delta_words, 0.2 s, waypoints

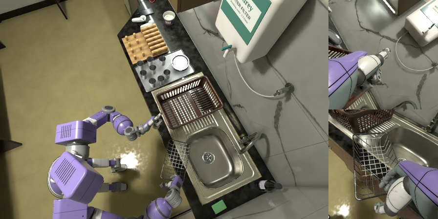R 4 1328 15, -42 90 3, 69 30 65, 36, tips 15 22 124, 23 72 125, 6 73 125, -10 40 66. L -17 1154 335, 96 -5 -27, -27 5 -96, 0, tips 65 -95 80, 23 -40 59, 5 -38 56, -12 -36 48. Base. Camera 2293, -2 94 35, 100 2 0

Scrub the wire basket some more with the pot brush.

R down 1 away 4 tipnear 1 ccw 8 tipright 4 close 1t500500500i501500500m500500501r500500501 L right 0t499499500i499497498m500495498r500498498 B500500500
